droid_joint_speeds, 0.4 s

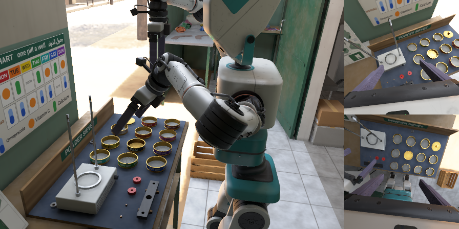R joints 145 6 -105 72 144 -101 64, 374 4 1278, 0 0 -100, 0 -100 0, 128. L joints 147 68 -117 134 96 -73 51, 424 225 1149, 55 -14 -82, -26 -97 0, 128. Torso joints 390. Base. Camera 150 1068 1596, 14 -89 -43, -99 -16 3

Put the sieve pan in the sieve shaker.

[0.00, -0.01, 0.00, -0.01, 0.00, 0.00, 0.00, 0.00, 0.00, 0.00, 0.00, 0.00, 0.00, 0.00, 0.00, 0.00, 0.000, 0.004, 0.000, -0.327]
